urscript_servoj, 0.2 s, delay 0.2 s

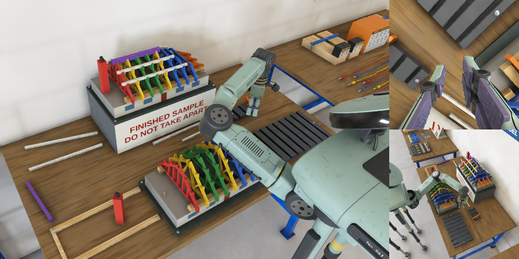R joints -26 107 79 96 72 99 62, 682 -206 143, -1 0 -100, -70 71 1, 24. Torso joints 616. Base. Camera -60 701 1062, 57 -46 -68, -58 -81 7
servoj([-0.4595, 1.8589, 1.3759, 1.6804, 1.2498, 1.7323, 1.0883])
rq_move(204)
set_torso([0.616])
set_base([0.000, 0.000, 0.0000])

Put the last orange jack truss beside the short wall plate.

servoj([-0.2973, 1.8268, 1.4201, 1.4623, 1.3262, 1.7458, 1.4477])
